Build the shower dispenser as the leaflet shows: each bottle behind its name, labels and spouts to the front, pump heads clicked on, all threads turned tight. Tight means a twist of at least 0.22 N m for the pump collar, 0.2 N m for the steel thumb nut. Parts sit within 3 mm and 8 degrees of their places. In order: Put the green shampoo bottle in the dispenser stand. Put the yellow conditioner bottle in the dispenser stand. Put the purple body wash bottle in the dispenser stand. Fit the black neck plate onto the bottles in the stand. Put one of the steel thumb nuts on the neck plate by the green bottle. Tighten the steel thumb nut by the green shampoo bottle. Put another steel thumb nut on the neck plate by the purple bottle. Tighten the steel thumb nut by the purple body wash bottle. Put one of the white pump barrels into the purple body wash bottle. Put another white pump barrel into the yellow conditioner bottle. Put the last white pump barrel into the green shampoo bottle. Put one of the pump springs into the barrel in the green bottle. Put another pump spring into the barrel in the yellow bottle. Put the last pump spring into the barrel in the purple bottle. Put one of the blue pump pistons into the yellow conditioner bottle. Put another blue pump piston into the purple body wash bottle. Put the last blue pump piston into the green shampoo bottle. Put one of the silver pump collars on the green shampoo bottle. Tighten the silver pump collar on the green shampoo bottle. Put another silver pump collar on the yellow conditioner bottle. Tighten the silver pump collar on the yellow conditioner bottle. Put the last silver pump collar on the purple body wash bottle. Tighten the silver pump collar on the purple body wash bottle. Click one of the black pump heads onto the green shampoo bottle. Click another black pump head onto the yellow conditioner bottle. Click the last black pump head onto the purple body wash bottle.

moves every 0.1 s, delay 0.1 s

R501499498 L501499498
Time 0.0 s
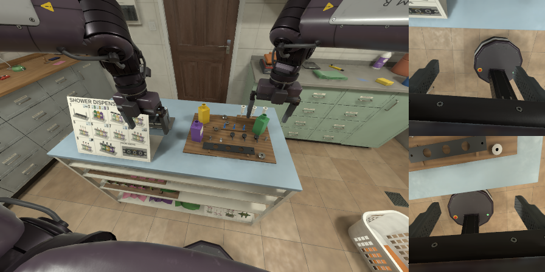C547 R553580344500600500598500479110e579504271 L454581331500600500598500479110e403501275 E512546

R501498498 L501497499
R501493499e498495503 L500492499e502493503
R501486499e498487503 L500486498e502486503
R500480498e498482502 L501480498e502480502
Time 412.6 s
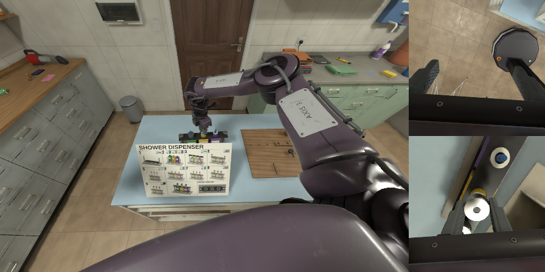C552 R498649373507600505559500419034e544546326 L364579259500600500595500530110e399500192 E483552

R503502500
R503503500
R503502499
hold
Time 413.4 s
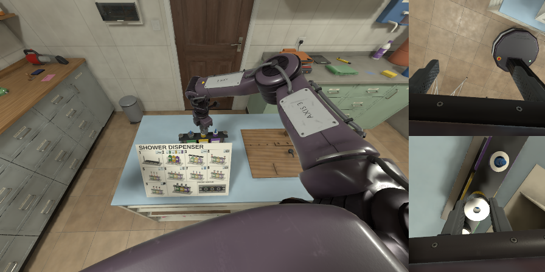C552 R499650373507600505559500419034e545546326 L364579259500600500595500530110e399500191 E483552

hold
hold
R501502499
hold
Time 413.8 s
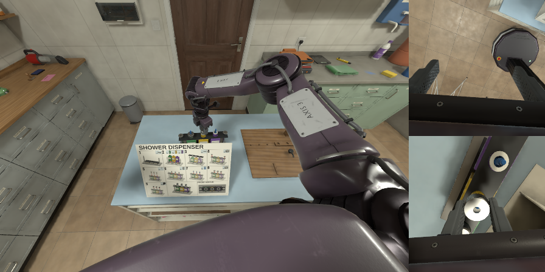C552 R499650373507600505559500419034e545546326 L364579259500600500595500530110e399500191 E483552

hold
R502502497
hold
R501502497
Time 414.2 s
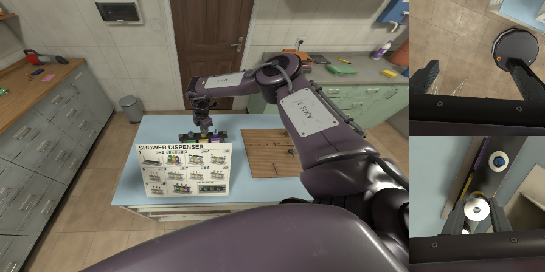C552 R499650373507600505559500419034e545546326 L364579259500600500595500530110e399500191 E483552

R500502497
R500502497
R501502497
R500502497
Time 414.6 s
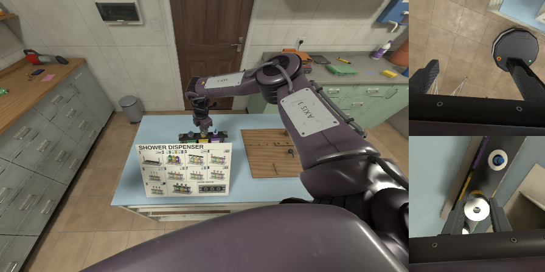C552 R498650372507600505559500419034e545546326 L364579259500600500595500530110e398500191 E483552

hold
hold
R500502498
hold
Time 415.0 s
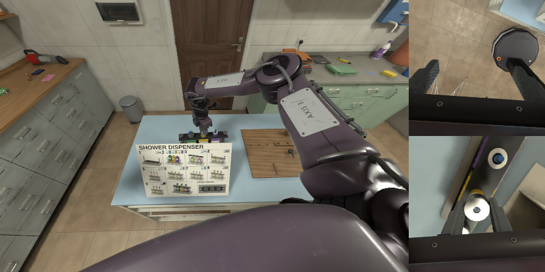C552 R498649372507600505559500419034e545546326 L364579259500600500595500530110e399500191 E483552

R500503499
hold
R501502499
hold
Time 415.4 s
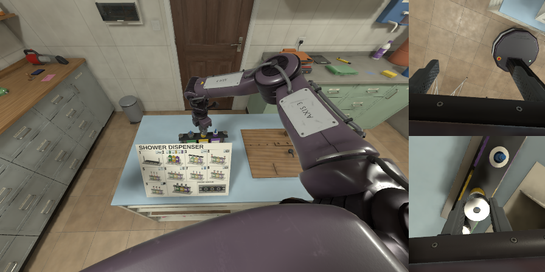C552 R497649372507600505559500419034e545546326 L364579259500600500595500530110e399500192 E483552

R501502500
R501503501
hold
R502502499
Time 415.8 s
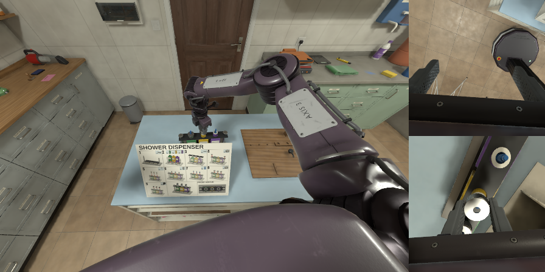C552 R497649373507600505559500419034e544546326 L364579259500600500595500530110e399500192 E483552

hold
R503502500
hold
R502502500
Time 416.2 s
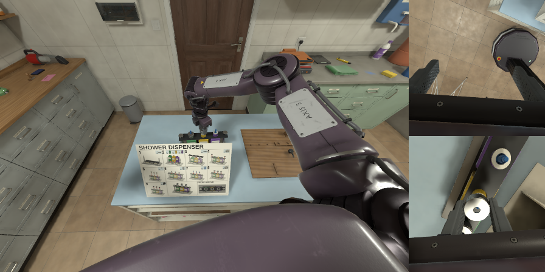C552 R498649373507600505559500419034e544546326 L364579259500600500595500530110e399500191 E483552

R502502499
R503503499
R503502499
R503502498
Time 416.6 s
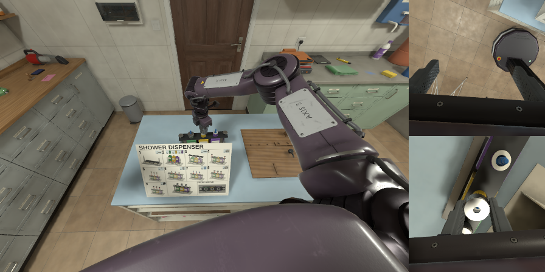C552 R498649374507600505559500419034e544546326 L364579259500600500595500530110e399500192 E483552

R502502499
R501502499
hold
hold
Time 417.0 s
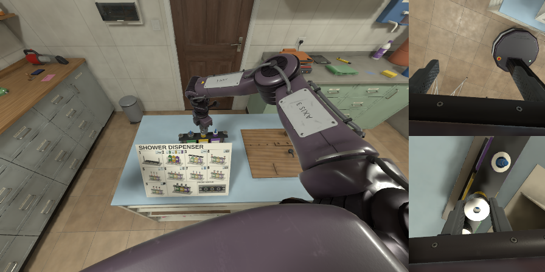C552 R498650374507600505559500419034e544546326 L364579259500600500595500530110e399500191 E483552

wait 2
R501503497
R502502496
hold
R502502498
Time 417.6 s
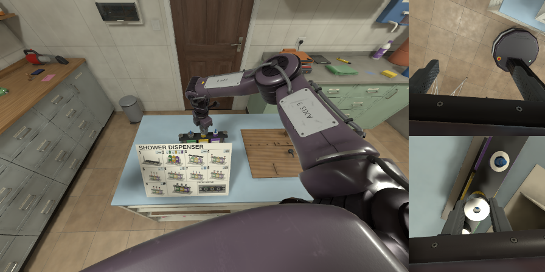C552 R499650373507600505559500419034e545546326 L364579259500600500595500530110e399500191 E483552

R502501498
R502500498
R501501499
R501502499
